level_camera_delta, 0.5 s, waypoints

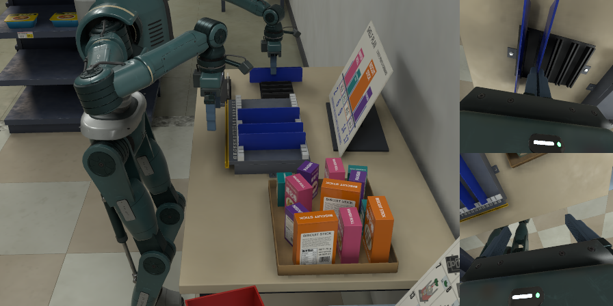R -56 685 1340, 0 100 0, -8 0 -100, 110. L 136 883 2064, 0 100 1, 1 1 -100, 2. Base. Camera 1797, -1 51 86, 100 3 0

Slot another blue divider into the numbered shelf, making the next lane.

R500500500 L489431438500500500498 B500500500
